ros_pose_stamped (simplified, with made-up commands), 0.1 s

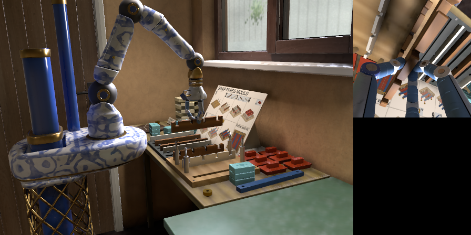R 448 -26 168, 0 1 -100, -2 100 1, 7, tips 0 -21 146, 6 4 145, -5 4 146. Base. Camera -78 -1224 468, 33 92 -21, 94 -35 -4
pose: {position: {x: 0.4476, y: -0.0262, z: 0.1677}, orientation: {x: 0.010, y: -1.000, z: -0.005, w: 0.000}}
gripper: {position: 0.0072}
thumb: {thumb_x: 0.0000, thumb_y: -0.0210, thumb_z: 0.1463}
index: {index_x: 0.0056, index_y: 0.0042, index_z: 0.1451}
middle: {middle_x: -0.0053, middle_y: 0.0042, middle_z: 0.1458}
base: {forward: 0.0000, left: 0.0000, turn_left: 0.000}

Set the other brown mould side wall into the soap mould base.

pose: {position: {x: 0.4494, y: -0.0829, z: 0.1722}, orientation: {x: 0.010, y: -1.000, z: -0.003, w: 0.001}}
gripper: {position: 0.0059}
thumb: {thumb_x: 0.0000, thumb_y: -0.0030, thumb_z: 0.1377}
index: {index_x: -0.0129, index_y: -0.0077, index_z: 0.1312}
middle: {middle_x: 0.0136, middle_y: -0.0078, middle_z: 0.1308}
base: {forward: -0.0001, left: 0.0002, turn_left: 0.000}
